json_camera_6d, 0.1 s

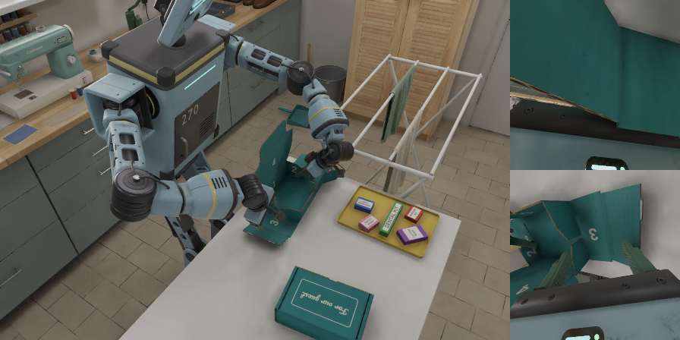R 37 143 1252, 24 42 88, -42 86 -29, 85. L 165 15 1470, -56 37 74, -47 59 -66, 2. Base. Camera 998, -4 -75 -66
{"right": {"position": [0.037, 0.143, 1.252], "rotation": [0.874, 0.301, -0.381, -0.423, 0.858, -0.292], "gripper": 0.085}, "left": {"position": [0.165, 0.015, 1.470], "rotation": [0.681, 0.715, 0.160, -0.469, 0.592, -0.655], "gripper": 0.002}, "base": [0.000, 0.000, 0.000]}

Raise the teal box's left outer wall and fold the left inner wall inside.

{"right": {"position": [0.035, 0.168, 1.245], "rotation": [0.876, 0.298, -0.378, -0.470, 0.700, -0.537], "gripper": 0.085}, "left": {"position": [0.164, 0.025, 1.478], "rotation": [0.698, 0.702, 0.144, -0.460, 0.593, -0.661], "gripper": 0.000}, "base": [0.000, 0.000, 0.000]}
